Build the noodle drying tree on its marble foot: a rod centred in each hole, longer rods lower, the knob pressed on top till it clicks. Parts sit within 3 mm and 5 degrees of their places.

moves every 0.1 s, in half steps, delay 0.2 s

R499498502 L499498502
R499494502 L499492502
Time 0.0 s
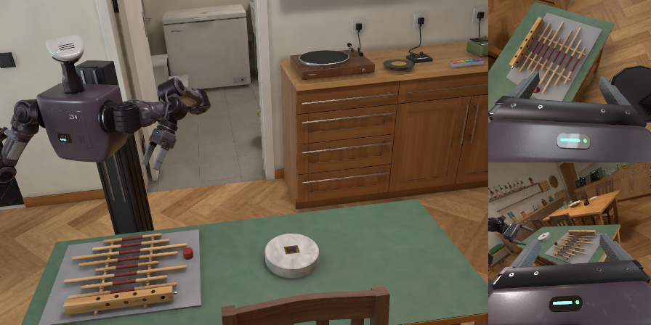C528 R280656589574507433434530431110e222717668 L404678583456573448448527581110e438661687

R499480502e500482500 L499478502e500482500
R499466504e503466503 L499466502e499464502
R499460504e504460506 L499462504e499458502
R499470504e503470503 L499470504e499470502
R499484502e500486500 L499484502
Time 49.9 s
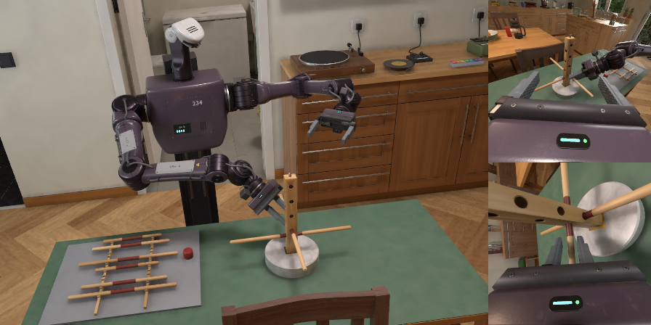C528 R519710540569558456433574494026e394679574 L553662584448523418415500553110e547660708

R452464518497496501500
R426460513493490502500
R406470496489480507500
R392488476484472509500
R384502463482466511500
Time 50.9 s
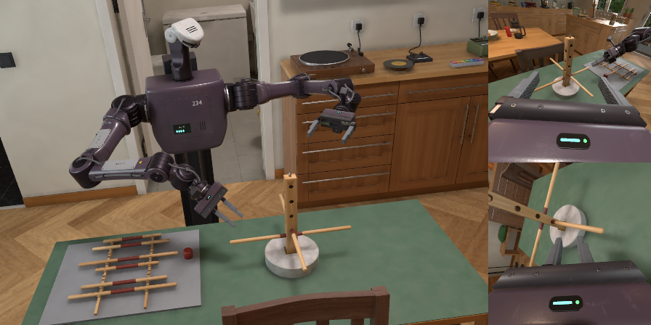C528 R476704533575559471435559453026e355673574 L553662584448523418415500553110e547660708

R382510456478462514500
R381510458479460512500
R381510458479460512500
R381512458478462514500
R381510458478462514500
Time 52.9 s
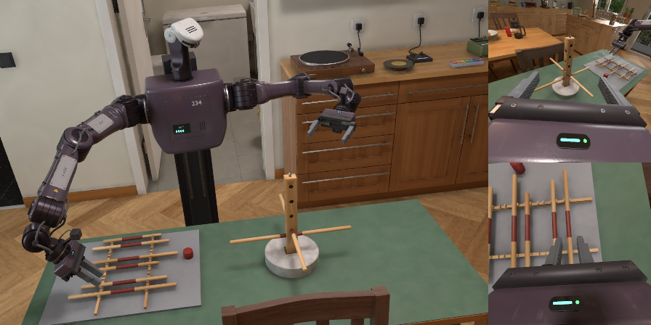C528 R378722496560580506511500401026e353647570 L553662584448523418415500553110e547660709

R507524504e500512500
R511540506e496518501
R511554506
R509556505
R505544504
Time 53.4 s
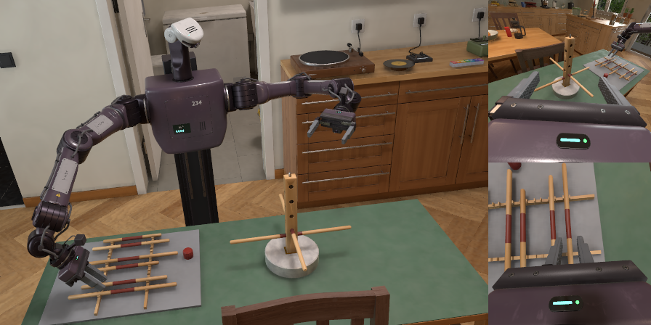C528 R379728496560580506511500401026e352648571 L553662584448523418415500553110e547660709

R501528503500500500500
R499512504
hold
hold
hold
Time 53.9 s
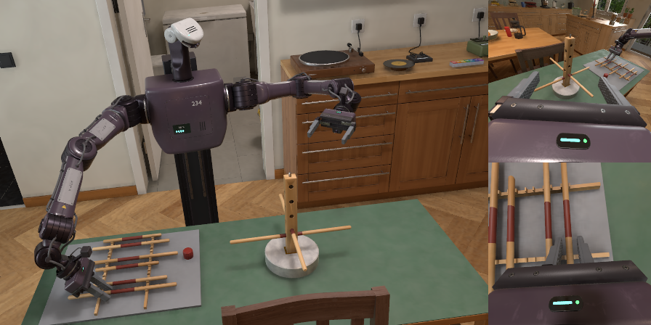C528 R381737497560580507511500401026e354655570 L553662584448523418415500553110e547660708

R499498502500500500474
hold
hold
hold
hold
hold
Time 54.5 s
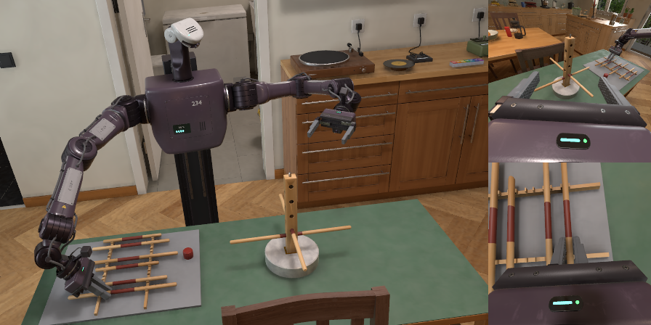C528 R381737497560580507511500401011e354655570 L553662584448523418415500553110e547660708

R499488504
R499468504
R510448508498500499500
R534434518496500499500
R562430529494500498500
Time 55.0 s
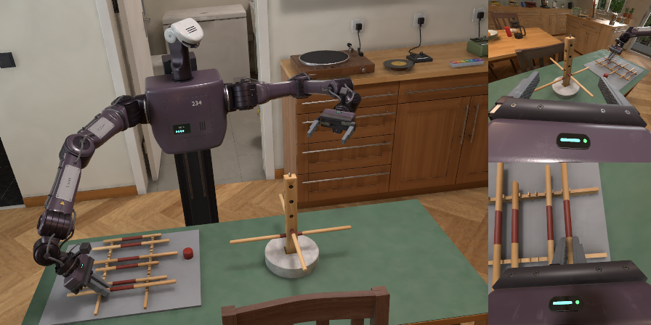C528 R381733497560580506511500401010e353653570 L553662584448523418415500553110e547660708

R584434539492500499500
R595438543492500499500
R599440544490498499500
R604444543490498499500
R604452543490500499500
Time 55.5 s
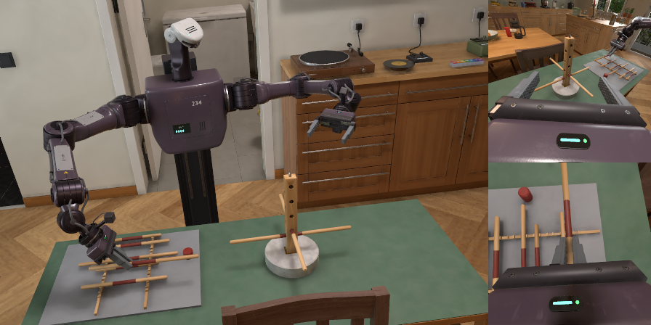C528 R402715505560580501511493401010e338643577 L553662584448523418415500553110e547660709

R607458540490500499500
R609466539492500499500
R614476536492500497500
R616488532492498497500
R611496529494498498500
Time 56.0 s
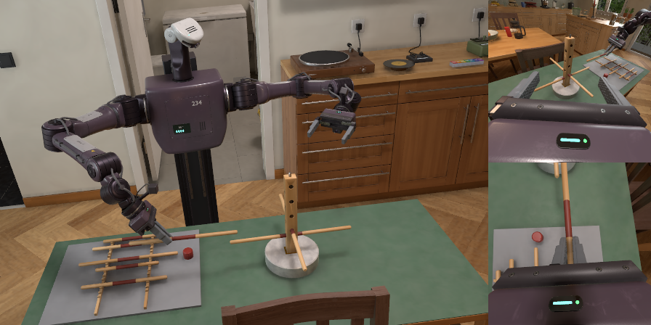C528 R432704516560580493511484402010e338641577 L553662584448523418415500553110e547660708

R599500525496500499500
R582498519496500499500
R559498513
R535498508
hold
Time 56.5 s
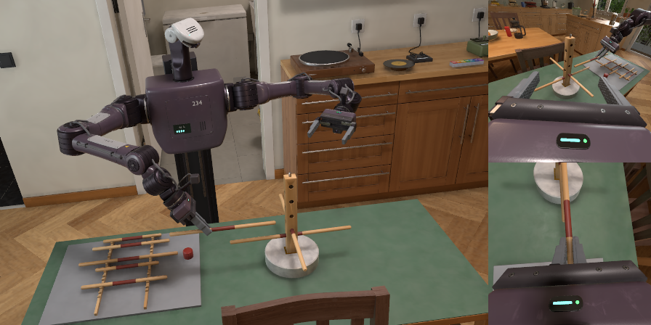C528 R459703522560579491512480403010e353642571 L553662584448523418415500553110e547660708

R499498502
hold
hold
R499500502
R503500503
R508500503498502499500
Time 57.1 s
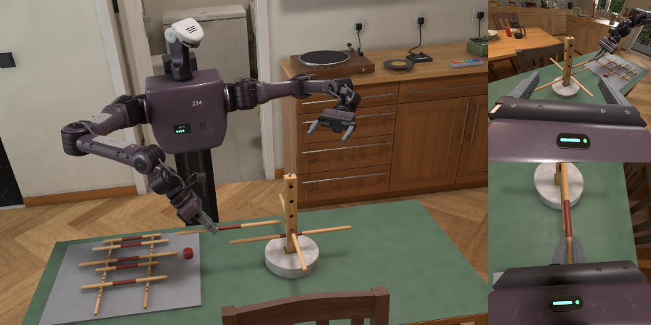C528 R462703522560579490511479403010e357642569 L553662584448523418415500553110e547660708

R509500503
R509500503500500500500
R509498503
R509498503
R508498503
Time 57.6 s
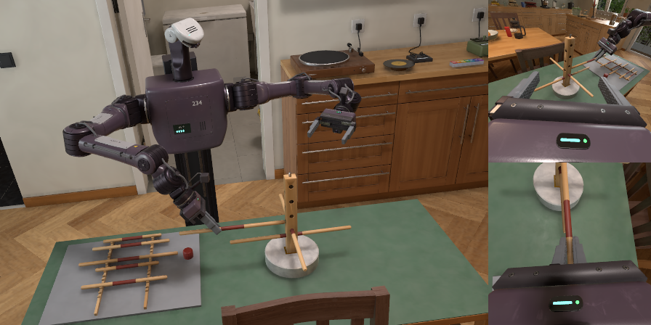C528 R465704522560579490511479403010e358642569 L553662584448523418415500553110e547660708

hold
hold
hold
R511498504
R528498505
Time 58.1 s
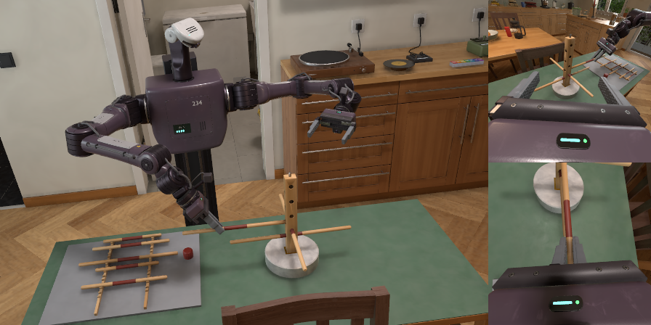C528 R467704523560579490511479403010e360642569 L553662584448523418415500553110e547660708

R544498506
R554500508
R560500510
R564500511
R568500510
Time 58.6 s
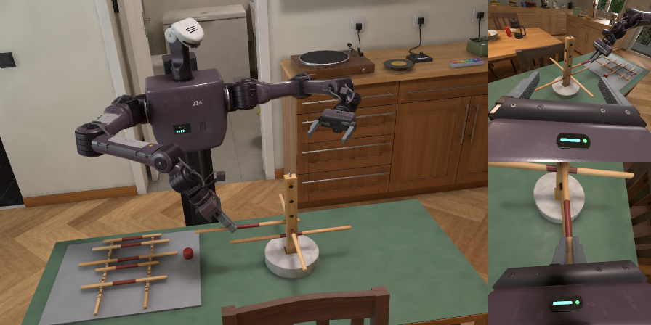C528 R478704524561579490511479403010e368642567 L553662584448523418415500553110e547660708

R568500510
R566500510
R564500509
R560500510
R552500509
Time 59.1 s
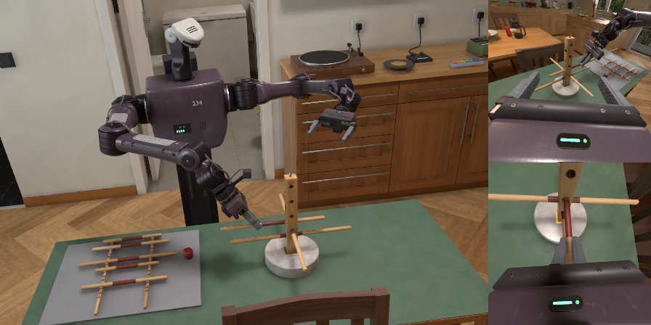C528 R497704526561579490511479403010e386642567 L553662584448523418415500553110e547660708

R538500506
R525500506
R511498504
hold
L497498501
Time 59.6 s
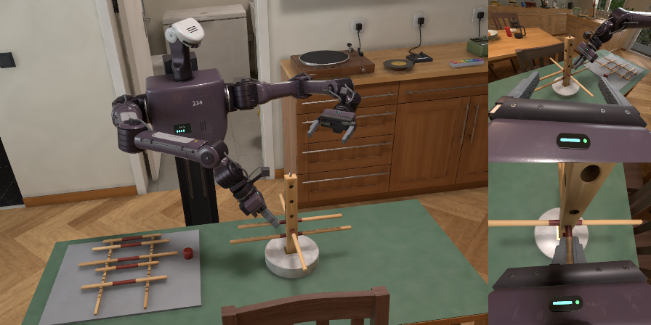C528 R509704527561579490511479403010e399643570 L553662584448523418415500553110e547660709

hold
R497498501500500500516
hold
hold
hold
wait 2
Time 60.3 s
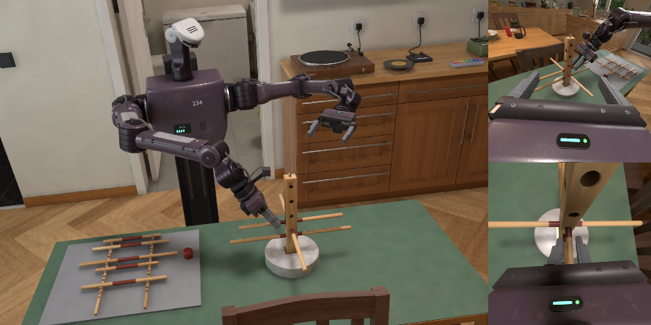C528 R509704527560579490511479403026e400642570 L553662584448523418415500553110e547660708

R495496503
R485480506
R468460506
R443450506
R417454508502500501500
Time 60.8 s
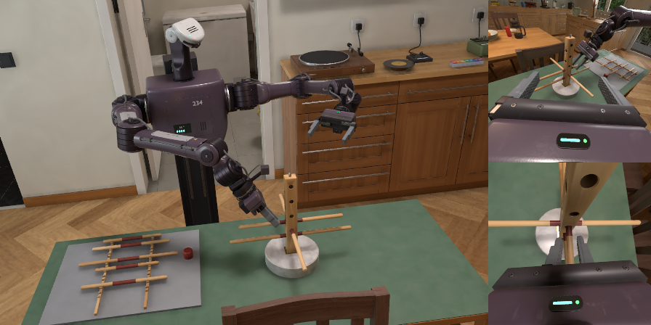C528 R507702528560579490511479403026e399642570 L553662584448523418415500553110e547660708

R392476506503500503500
R378500506505500504500
R372514505508500503500
R370520505508500503500
R372522504507500504500
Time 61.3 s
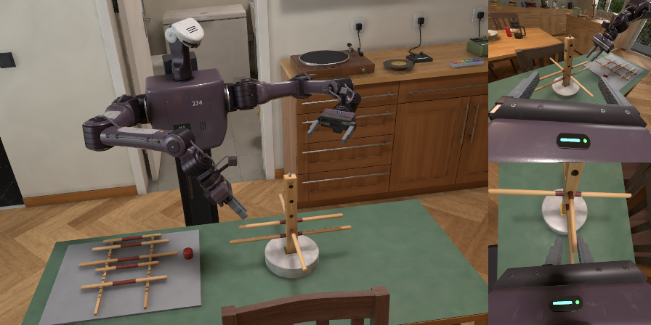C528 R481695529559580491511481402026e375637567 L553662584448523418415500553110e547660708

R372524505507500504500
R372524505507500504500
R370524505507500504500
R372522504508500503500e421504541
R372522504508500503500e430500544
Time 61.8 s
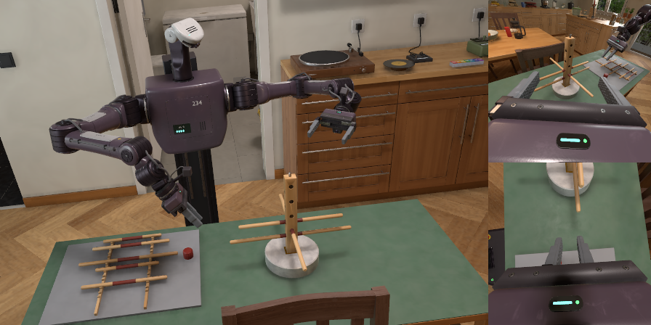C528 R446701530556582496511488401026e346641573 L553662584448523418415500553110e547660708

R372522504507500504500
R374524504507500504500
R374522504507500504500
R372524504507500504500
R377524503505500504500
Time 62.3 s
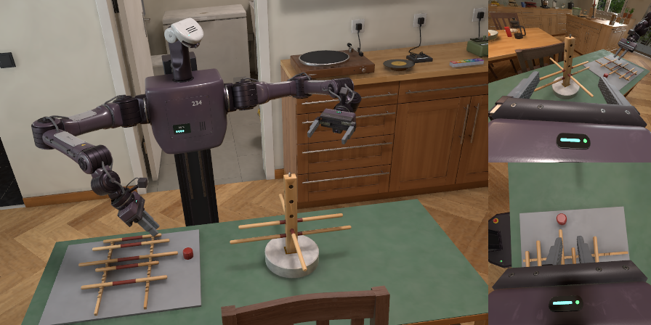C528 R412708531554584501510494401026e326642586 L553662584448523418415500553110e547660708

R380530504505500504500
R395538505
R413544502504500501500
R438540502
R461534502501500503500
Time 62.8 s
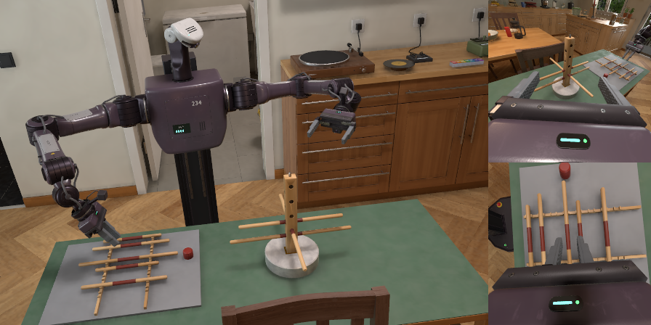C528 R380717532552585504511499401026e316645597 L553662584448523418415500553110e547660708

R482520503
hold
hold
hold
hold
hold
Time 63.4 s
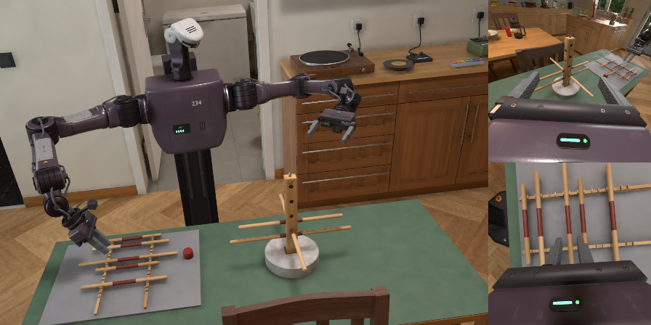C528 R373723532551586505511500401026e315647599 L553662584448523418415500553110e547660708

R502500501
hold
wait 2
R503514503
R509534503
R509550505
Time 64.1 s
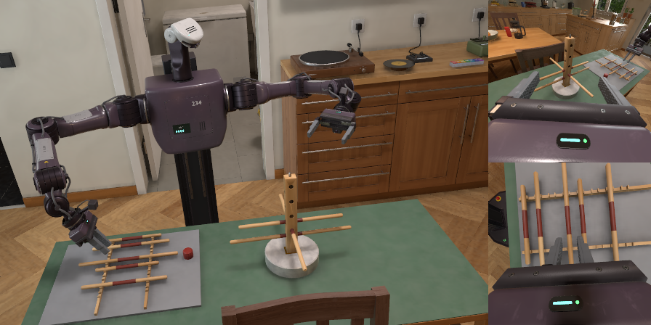C528 R374723532551586505511500401026e315647598 L553662584448523418415500553110e547660708

R507554504e508510490
R505548504e510506491
R501534503
R499518502
hold
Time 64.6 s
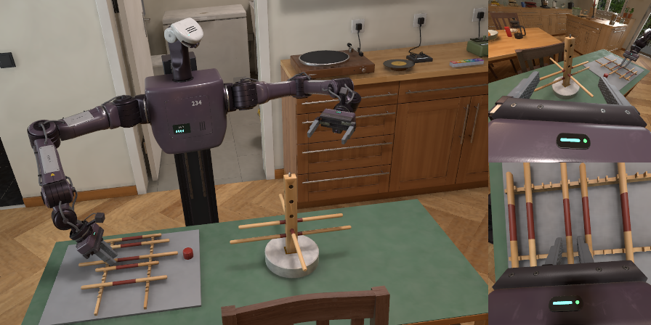C528 R376736532551586506511500401026e317649596 L553662584448523418415500553110e547660708

hold
hold
R499498502501500498474
hold
hold
hold
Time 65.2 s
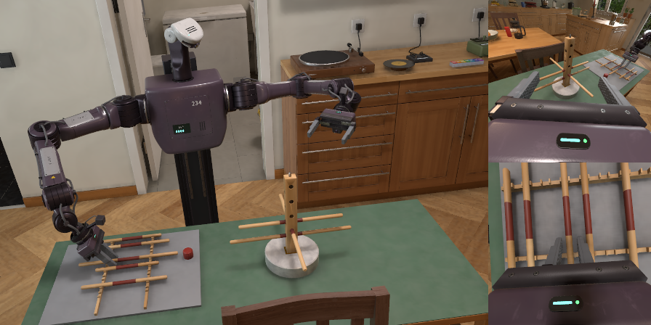C528 R376737533552585506511500401026e317650596 L553662584448523418415500553110e547660708

hold
hold
R499488502
R499468502
R511444504
R531426508501502498500
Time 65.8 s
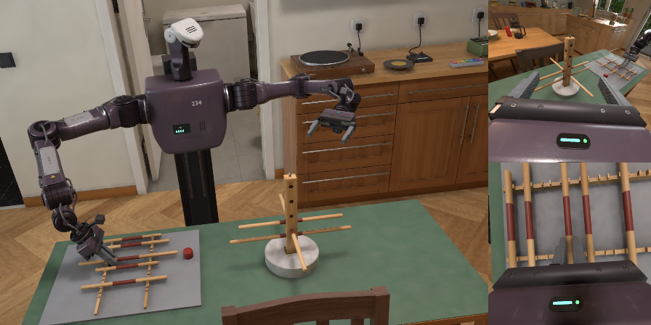C528 R376736532552585506511500401010e317650596 L553662584448523418415500553110e547660708

R554420516503506497500
R576422524505508497500
R590426526506510496500
R595426525506512496500
R595434530508514494500
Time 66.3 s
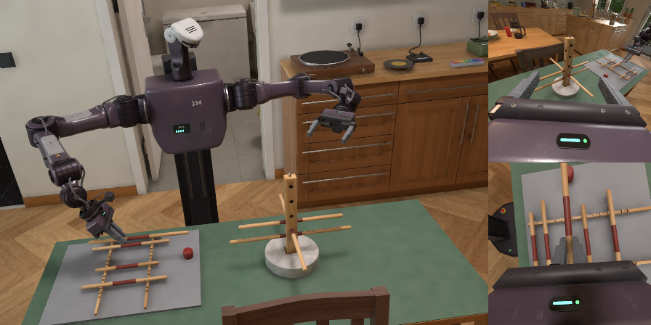C528 R390716536553585505506502400010e316646598 L553662584448523418415500553110e547660708

R599446537509516492500e516486482
R603462545510518491500
R606476550512522489500
R604492554514526490500
R605504558515528488500
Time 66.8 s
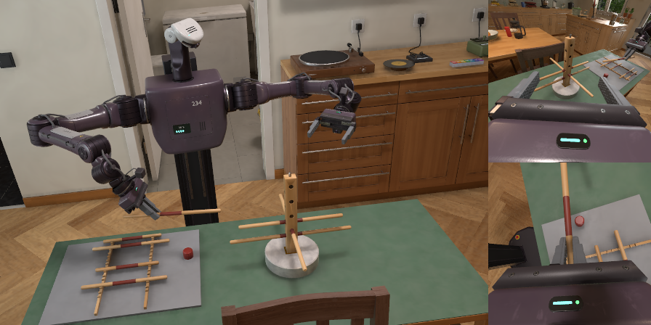C528 R418702545559581503490510401010e319643594 L553662584448523418415500553110e547660708

R602510560513530487500
R599512563515532486500
R599512565517534487500e545516460
R599510565517534487500e557516456
R599506565518538485500e568524453
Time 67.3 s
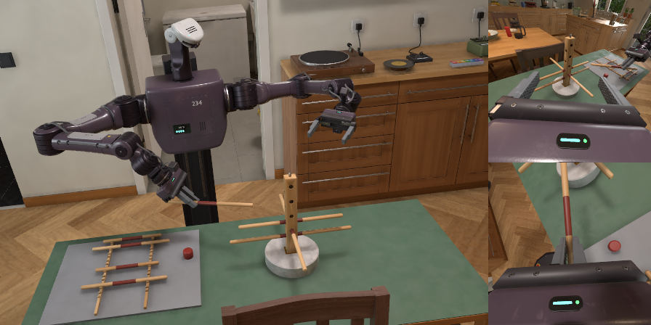C528 R447704561567574496465527410010e327648585 L553662584448523418415500553110e547660708

R599502565518540483500e580526451
R597500564520542484500
R595496561523544482500
R595488555523546482500
R597484551523546482500
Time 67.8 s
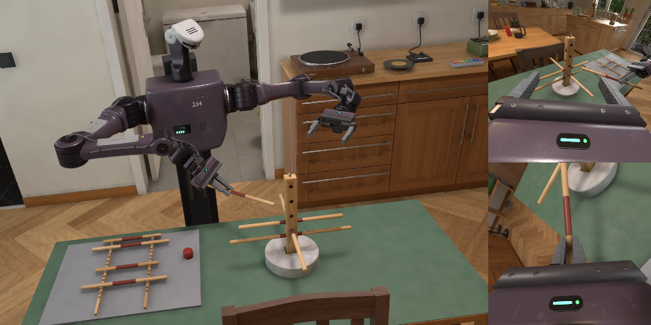C528 R475705579573566483441548435010e348653572 L553662584448523418415500553110e547661708

R599480544523546482500
R600476536523548482500
R595472524520544484500
R586472508518538485500
R561480489514528490500
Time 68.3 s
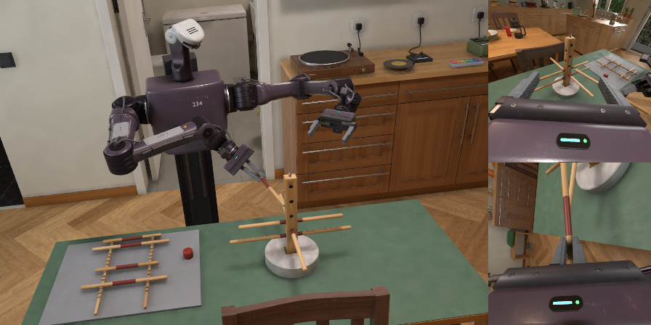C528 R503700590572560465431569476010e387659568 L553662584448523418415500553110e547661708

R530490472506514494500
R508496471501504496500
R499496485
R498498499500500500500
hold
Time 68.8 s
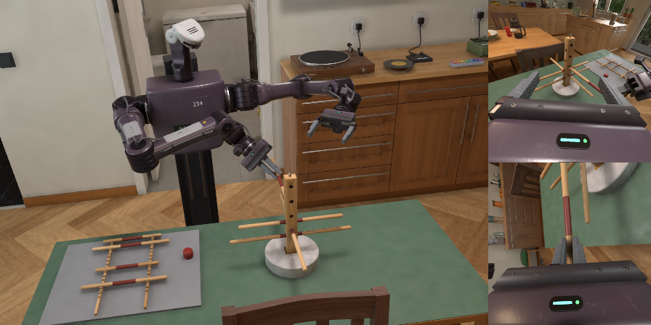C528 R514697585569558457434575494010e403661572 L553662584448523418415500553110e547661708

hold
hold
R496498501
R494498500
hold
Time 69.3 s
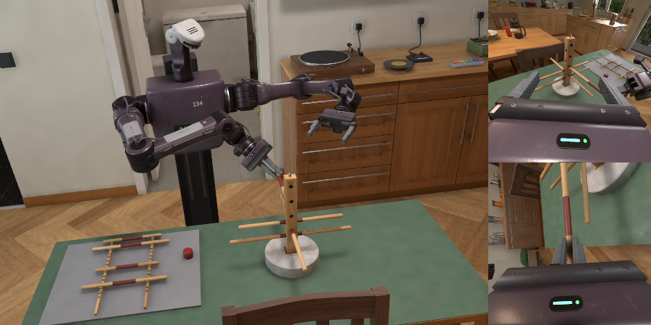C528 R515697585569558457433574494010e403661572 L553662584448523418415500553110e547661708

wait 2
R498498499
R497498495
R497496491
R497496491
R497498491
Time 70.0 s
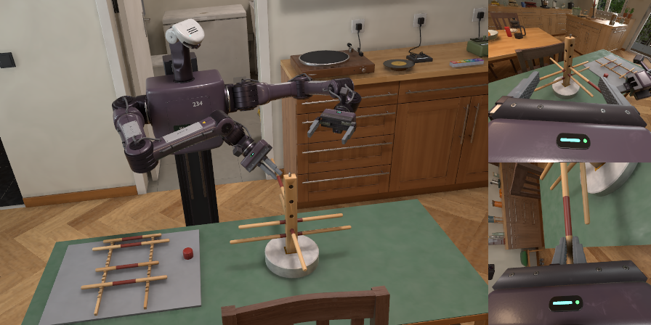C528 R514697585569558457433574494010e402661572 L553662584448523418415500553110e547661708

R499498491
R499498491
R499498491
R499498496500502500500
hold
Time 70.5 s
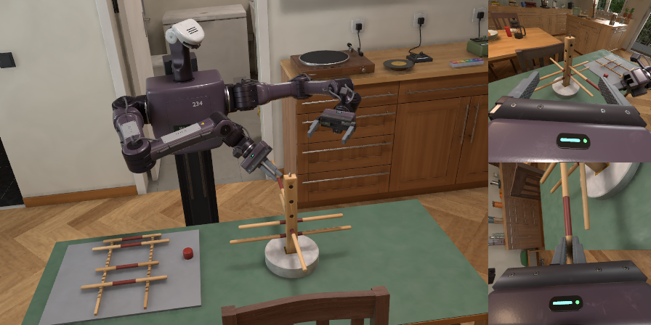C528 R514696582569558457433574494010e401660571 L553662584448523418415500553110e547661708

hold
R497498503
hold
hold
R500500487
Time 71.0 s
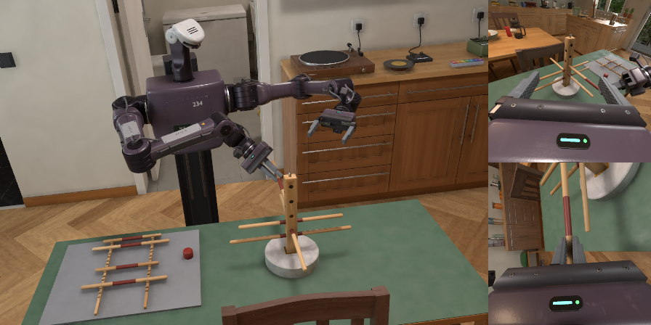C528 R514696581569558457433574494010e401660571 L553662584448523418415500553110e547661708

R501500471
R504498451
R505498436
R505500428
R506500424e483486494
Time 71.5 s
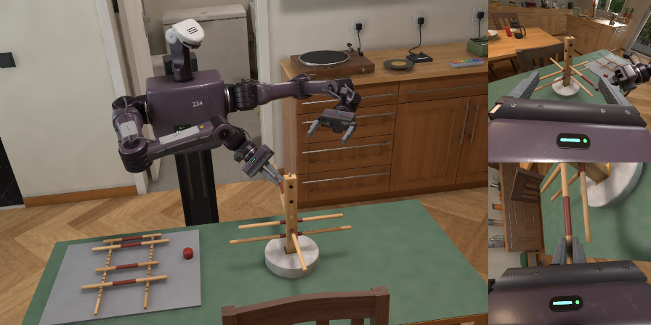C528 R515697573569558456433574494010e398659570 L553662584448523418415500553110e547661708

R507500422
R507500422
R507500429
R506498432
R505498447
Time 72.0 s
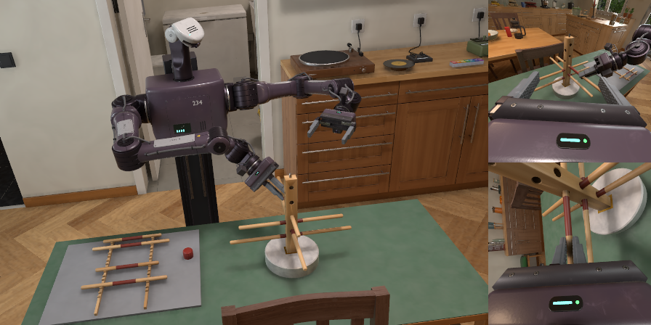C528 R518697551569558456433574494010e394657569 L553662584448523418415500553110e547660708

R503498461
R500498481
R497498495
hold
hold
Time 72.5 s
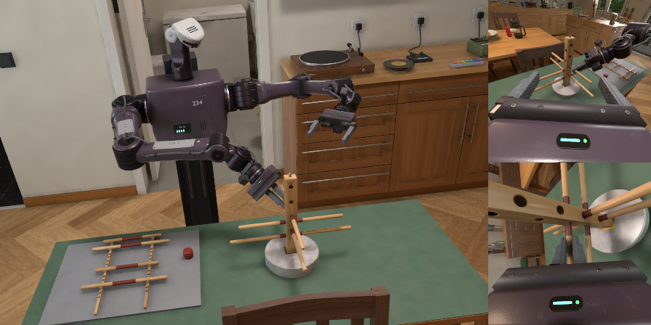C528 R519697540569558457433574494010e395656569 L553662584448523418415500553110e547660708

hold
R497498501500500500516
hold
hold
hold
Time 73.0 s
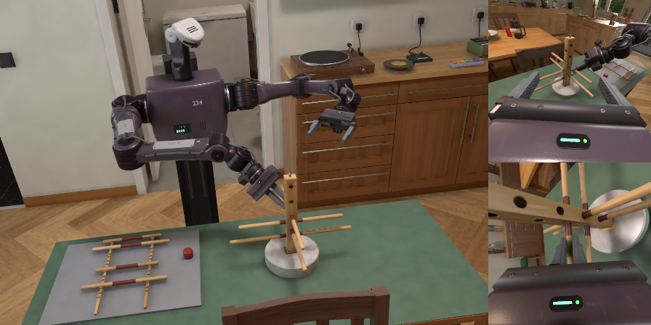C528 R519697540569558457433574494010e395656569 L553662584448523418415500553110e547660708

hold
hold
R494492506
R480478515
R458466518498498499500
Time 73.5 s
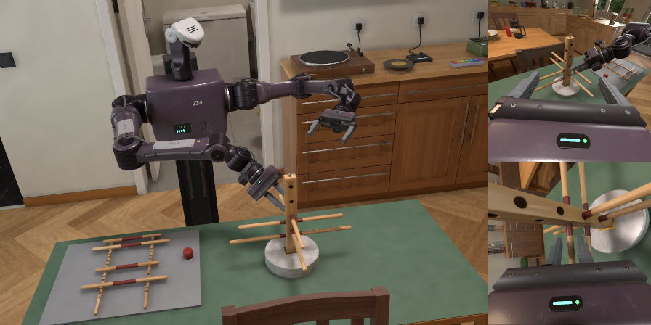C528 R519697540569558457433574494026e395656569 L553662584448523418415500553110e547660708

R430462514495490503500
R408470505490482505500
R391490487484474509500e388484494
R381508471481466513500e378486506
R379516466481462513500e377492516
